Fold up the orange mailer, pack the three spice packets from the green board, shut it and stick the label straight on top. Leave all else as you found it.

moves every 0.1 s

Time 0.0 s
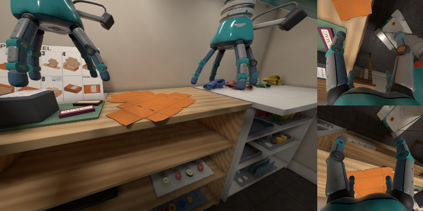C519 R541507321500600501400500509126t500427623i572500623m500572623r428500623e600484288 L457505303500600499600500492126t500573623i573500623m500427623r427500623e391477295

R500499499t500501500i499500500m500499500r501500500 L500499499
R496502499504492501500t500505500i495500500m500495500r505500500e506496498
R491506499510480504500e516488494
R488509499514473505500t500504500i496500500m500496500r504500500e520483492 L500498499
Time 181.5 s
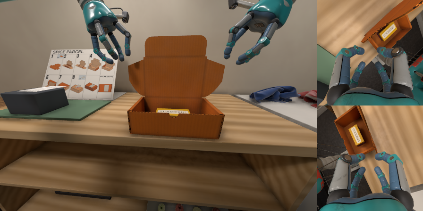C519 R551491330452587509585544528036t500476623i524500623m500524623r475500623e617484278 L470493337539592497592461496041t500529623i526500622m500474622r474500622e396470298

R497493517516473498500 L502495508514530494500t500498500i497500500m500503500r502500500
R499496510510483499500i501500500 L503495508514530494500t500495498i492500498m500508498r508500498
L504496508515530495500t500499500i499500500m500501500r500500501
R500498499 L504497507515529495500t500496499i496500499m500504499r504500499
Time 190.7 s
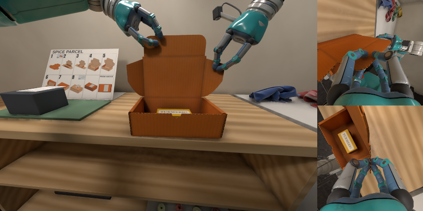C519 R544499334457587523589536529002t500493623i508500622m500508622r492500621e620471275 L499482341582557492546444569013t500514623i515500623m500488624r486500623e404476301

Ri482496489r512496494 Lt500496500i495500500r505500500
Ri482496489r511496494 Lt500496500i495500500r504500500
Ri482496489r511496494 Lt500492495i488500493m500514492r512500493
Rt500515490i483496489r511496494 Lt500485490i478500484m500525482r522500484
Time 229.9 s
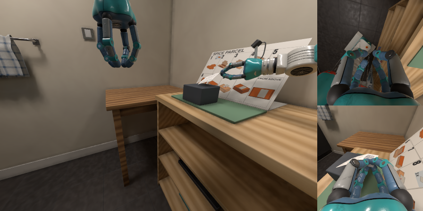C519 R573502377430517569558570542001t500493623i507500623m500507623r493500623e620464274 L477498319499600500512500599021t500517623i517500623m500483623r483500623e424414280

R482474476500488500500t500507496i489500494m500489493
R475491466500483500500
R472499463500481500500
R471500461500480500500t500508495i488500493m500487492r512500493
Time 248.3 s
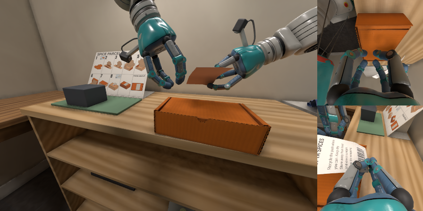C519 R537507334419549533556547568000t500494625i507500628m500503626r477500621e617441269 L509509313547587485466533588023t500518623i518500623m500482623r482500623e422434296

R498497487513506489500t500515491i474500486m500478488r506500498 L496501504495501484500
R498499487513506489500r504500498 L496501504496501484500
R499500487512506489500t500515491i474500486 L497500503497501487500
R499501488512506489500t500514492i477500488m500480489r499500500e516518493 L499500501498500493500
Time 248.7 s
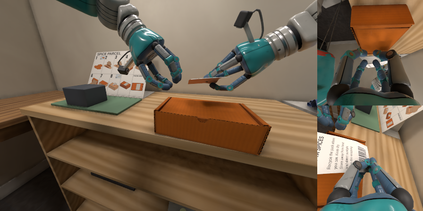C519 R537507329431553550568523569000t500495625i507500628m500503626r481500619e623442263 L508509315563575480475544586023t500518623i518500623m500482623r482500623e411446298

R499503488512506489500t500511495i482500492m500485493r494500503e517527496 L500499500
R500505488512506488500t500510496i484500493m500487494r492500503e514528499
R500503491510505491500t500510495i483500492m500486493r495500502e508523501
R500500496505503496500t500512494i480500491m500484492r499500500
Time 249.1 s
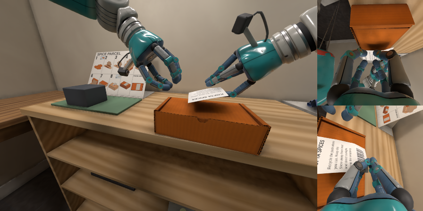C519 R537509325444553563575502566000t500495625i508500628m500503627r475500621e628453263 L508509315564574480475545586023t500518623i518500623m500482623r482500623e410447299

R500498499502501499500t500513493i478500490m500482491r503500499
Rt500513492i477500488m500480489r504500498
Rt500514491i475500487m500479488r505500498
Rt500515491i474500486m500477487r505500498
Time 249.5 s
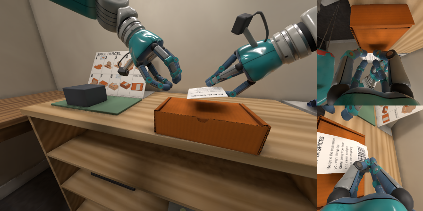C519 R537509325444553564576502565000t500495625i507500628m500503627r479500620e629454263 L508509315564574480475545586023t500518623i518500623m500482623r482500623e410447299

hold
Ri474500486
Rr501500500
R500500498502501501500t500511495i482500492m500485493r494500503 L507498496
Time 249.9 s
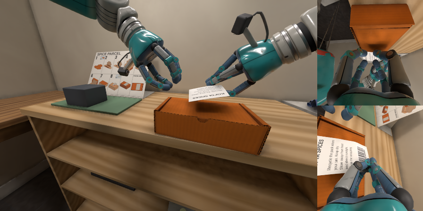C519 R537509325444553564576501565000t500495625i507500628m500503627r481500619e629454263 L508509315564574480475545586023t500518623i518500623m500482623r482500623e410447299

R499504496505502502500t500509496i483500493m500487494r492500503e507527500 L520499492
R498506494507503503500t500510495i482500492m500486493r494500502e510538499 L529500489
R499506495507503503500t500512494i480500491m500484492r499500500e508540498 L532501489500501500500e515500503
R499503496506502502500t500513493i478500490m500482491r503500499e506529497 L526507490e526501505
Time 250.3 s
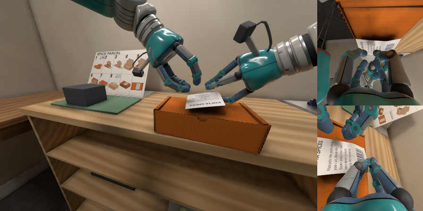C519 R537512324445544571578499562000t500495625i508500628m500504627r476500621e632467262 L520510311564574480476545586023t500518623i518500623m500482623r482500623e419447301

R499499498503501501500t500514492i476500488m500480489r505500498e503514498 L520516493
Rt500514491i475500487m500478488r505500498e500504500 L512521495
Rt500515491i473500486m500477487r505500498 L504517498
L500510499
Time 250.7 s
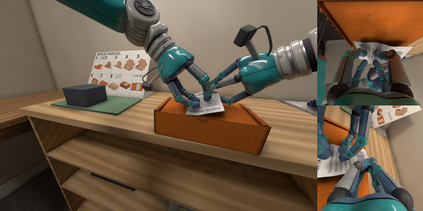C519 R536512324445543571579498562000t500495625i507500628m500503627r481500619e633471262 L525519310564574479476545586023t500518623i518500623m500482623r482500623e426450302

Rt500516491 L500506499501500500500
L500503499
L499501499
hold
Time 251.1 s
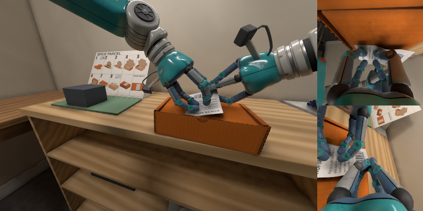C519 R536512324445543571579498562000t500495625i507500628m500503627r482500619e633471262 L524521310564574480476544586023t500518623i518500623m500482623r482500623e426451303

L500498499
hold
hold
R500498499
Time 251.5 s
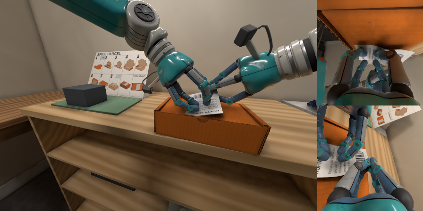C519 R536512324445543571579498562000t500495625i507500628m500503627r482500619e633471262 L524521310564574480476544586023t500518623i518500623m500482623r482500623e426451303

hold
L500497499
hold
hold
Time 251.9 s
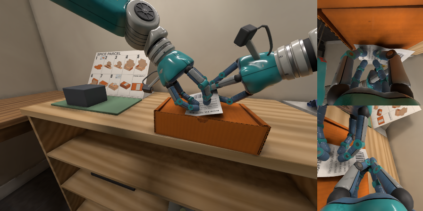C519 R536512324445543571579498562000t500495625i507500628m500503627r482500619e633471262 L524520309564574480476544586023t500518623i518500623m500482623r482500623e426451303

hold
hold
L500500499
L500502499
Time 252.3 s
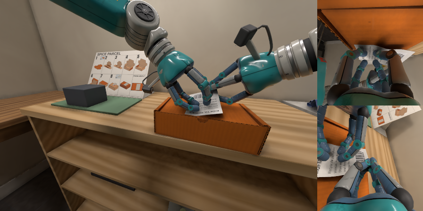C519 R536512324445543571579498562000t500495625i507500628m500503627r482500619e633471262 L525521309564574480476544586023t500518623i518500623m500482623r482500623e426451303

L500503499
L500502500
L499503499
L500503499t500502501i501500501
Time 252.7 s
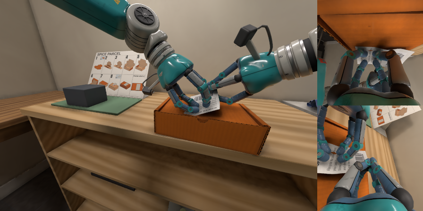C519 R537512324445543572579498562000t500495625i507500628m500503627r482500619e633471262 L524522310564574480476544586020t500516622i516500622m500482623r482500623e427452303

L500503499
Lt500504502i503500502
Lt500505502i504500502
hold
